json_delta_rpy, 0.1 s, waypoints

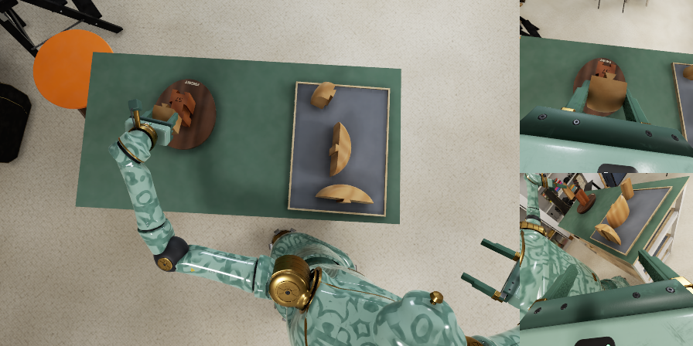R 324 -178 287, 13 84 -52, 89 -33 -31, 110. L 337 744 237, 65 13 -75, 20 -98 0, 56. Base. Camera 206 389 1171, 10 4 -99, 42 -91 1

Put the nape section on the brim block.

{"right": {"position": {"x": 0.0, "y": 0.1, "z": 0.2}}, "left": {"position": {"x": -0.5, "y": 0.7, "z": -15.9}, "rotation": {"roll": 0.1, "pitch": 0.4, "yaw": -0.4}, "grip": 0.41}, "base": {"forward": -0.2, "left": 0.2, "turn_left": 0.0}}
